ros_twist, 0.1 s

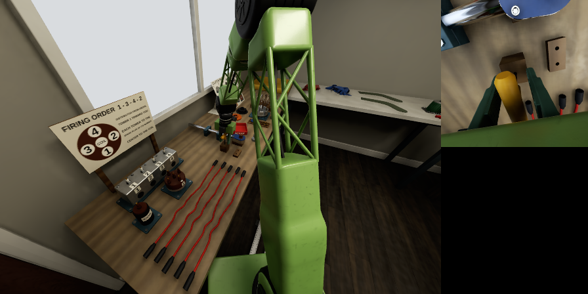R 724 112 59, 0 0 -100, -52 -85 0, 40. Base. Head -4 40. Camera 25 189 605, 77 -6 -64, -7 -100 0

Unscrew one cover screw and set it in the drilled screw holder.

twist: {linear: {x: 0.000, y: 0.000, z: 0.000}, angular: {x: 0.00, y: 0.00, z: 0.00}}
gripper: {position: 0.040}
cmd_vel: {linear: {x: 0.000, y: 0.000}, angular: {z: 0.00}}
head: {pan: 0.00, tilt: 0.00}
